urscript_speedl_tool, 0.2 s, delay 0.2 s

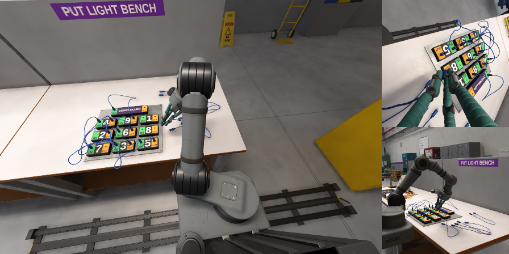R -143 581 443, -58 79 -18, -70 -60 -39, 16. Base. Head -8 55. Camera 712, 0 82 57, 100 0 0

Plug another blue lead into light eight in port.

speedl(in_tool([-0.096, 0.122, 0.059, 1.10, 0.14, -0.52]), a=5)
rq_move(242)
set_base([0.000, 0.000, 0.00])
set_head([0.00, 0.00])
